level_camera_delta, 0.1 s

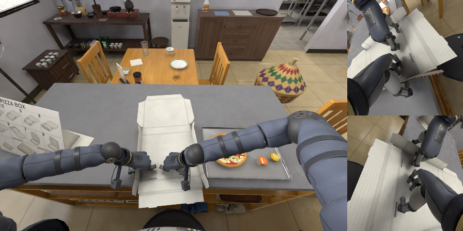R 5 667 213, 15 99 -4, -95 16 26, 29, tips 17 16 107, 16 78 108, 6 43 74, -10 40 66, -21 39 60. L -146 668 218, -15 99 -2, -96 -16 -22, 28, tips 16 -17 107, 16 -77 107, 6 -44 74, -10 -40 66, -22 -39 59. Base. Camera 679, 0 77 64, 100 0 0

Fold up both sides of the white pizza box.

R500490500500500500499t500500500i500500501m500500500r500500500l500500500 L495500499500500500501t500500500i500500500m500500500r500500500l500500500 B500500500
